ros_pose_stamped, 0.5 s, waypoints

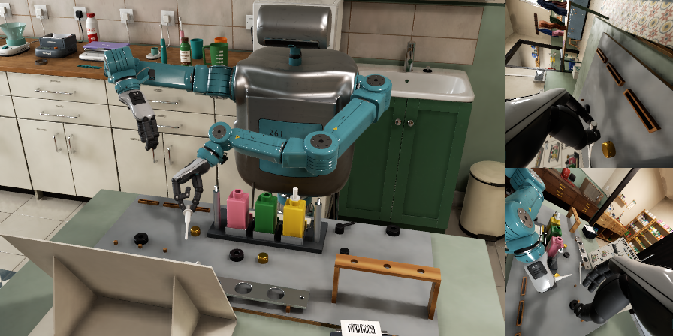R 463 -328 252, -1 1 -100, 71 70 0, 34, tips 15 22 124, 23 72 125, 6 71 125. L 468 -227 64, 57 19 -80, -32 95 0, 1, tips 15 -34 124, 16 -55 125, 7 -44 67. Base. Camera 1622 247 834, -86 -21 -46, -24 97 0
right_pose: {position: {x: 0.4628, y: -0.3285, z: 0.2522}, orientation: {x: -0.387, y: -0.922, z: -0.002, w: 0.005}}
right_gripper: {position: 0.0336}
right_thumb: {thumb_x: 0.0150, thumb_y: 0.0225, thumb_z: 0.1239}
right_index: {index_x: 0.0235, index_y: 0.0715, index_z: 0.1250}
right_middle: {middle_x: 0.0065, middle_y: 0.0706, middle_z: 0.1247}
left_pose: {position: {x: 0.4678, y: -0.2266, z: 0.0638}, orientation: {x: -0.155, y: 0.935, z: 0.050, w: 0.316}}
left_gripper: {position: 0.0009}
left_thumb: {thumb_x: 0.0148, thumb_y: -0.0337, thumb_z: 0.1237}
left_index: {index_x: 0.0164, index_y: -0.0554, index_z: 0.1254}
left_middle: {middle_x: 0.0067, middle_y: -0.0438, middle_z: 0.0674}
base: {forward: 0.0000, left: 0.0000, turn_left: 0.000}

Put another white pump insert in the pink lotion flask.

right_pose: {position: {x: 0.4629, y: -0.3283, z: 0.2522}, orientation: {x: -0.387, y: -0.922, z: -0.002, w: 0.005}}
right_gripper: {position: 0.0331}
right_thumb: {thumb_x: 0.0151, thumb_y: 0.0225, thumb_z: 0.1239}
right_index: {index_x: 0.0235, index_y: 0.0716, index_z: 0.1250}
right_middle: {middle_x: 0.0065, middle_y: 0.0707, middle_z: 0.1247}
left_pose: {position: {x: 0.4903, y: -0.2007, z: 0.1817}, orientation: {x: -0.241, y: 0.968, z: 0.012, w: 0.072}}
left_gripper: {position: 0.0000}
left_thumb: {thumb_x: 0.0168, thumb_y: -0.0447, thumb_z: 0.1207}
left_index: {index_x: 0.0180, index_y: -0.0456, index_z: 0.1215}
left_middle: {middle_x: 0.0067, middle_y: -0.0439, middle_z: 0.0634}
